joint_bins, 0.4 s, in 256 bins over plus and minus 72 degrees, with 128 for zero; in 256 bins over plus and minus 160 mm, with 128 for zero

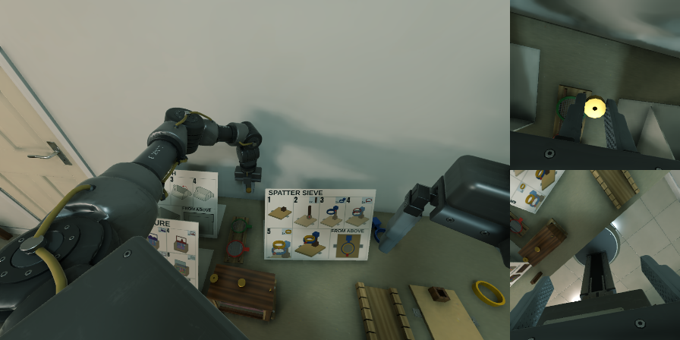R joints 142 16 -86 125 -70 50 -149, 309 -73 567, 0 0 -100, 0 -100 0, 110. L joints 87 39 -112 66 -66 7 149, 591 420 155, 0 0 -100, 49 -87 0, 24. Torso joints 874. Base. Head 36 40. Camera 120 50 779, 62 44 -65, 58 -81 0

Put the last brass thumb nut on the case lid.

127 128 128 128 128 127 128 255 145 134 128 161 117 127 131 0 130 128 128 128 128 128
